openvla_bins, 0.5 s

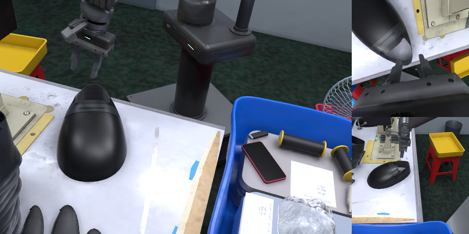R -245 -128 940, -33 74 59, -92 -39 -2, 46. Camera 1469, 11 -75 -66

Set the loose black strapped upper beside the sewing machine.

134 114 126 128 128 128 107
